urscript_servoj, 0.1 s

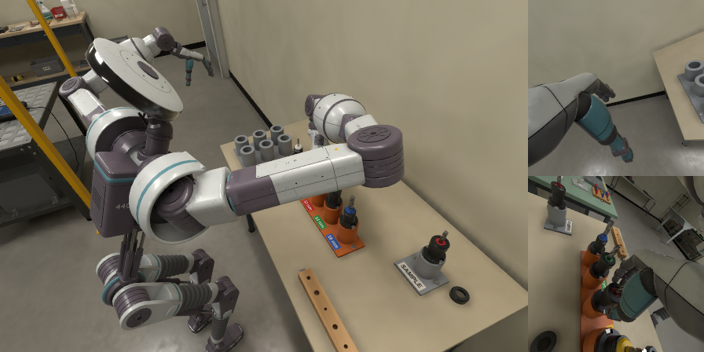R joints 138 42 -112 108 114 -109 -156, 600 -231 166, 0 1 -100, -79 -62 -1, 55, tips 21 20 153, 33 96 155, 9 96 154. L joints 98 96 -49 110 88 -70 16, 602 588 330, 0 0 -100, -100 0 0, 119, tips 22 14 152, 30 -130 154, 6 -130 154. Torso joints 386. Camera -47 -740 916, 44 59 -68, 74 -66 -10
servoj([2.4001, 0.7378, -1.9627, 1.8809, 1.9895, -1.9081, -2.7142]) # right
rq_move(136) # right
set_thumb([0.021, 0.020, 0.153]) # right
set_index([0.033, 0.096, 0.155]) # right
set_middle([0.009, 0.096, 0.154]) # right
servoj([1.7035, 1.6738, -0.8546, 1.9162, 1.5425, -1.2277, 0.2844]) # left
rq_move(0) # left
set_thumb([0.022, 0.014, 0.152]) # left
set_index([0.030, -0.130, 0.154]) # left
set_middle([0.006, -0.130, 0.154]) # left
set_torso([0.386])

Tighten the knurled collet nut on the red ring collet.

servoj([2.4001, 0.7335, -1.9621, 1.8877, 1.9721, -1.9174, -2.7307]) # right
servoj([1.7030, 1.6748, -0.8557, 1.9163, 1.5435, -1.2256, 0.2837]) # left
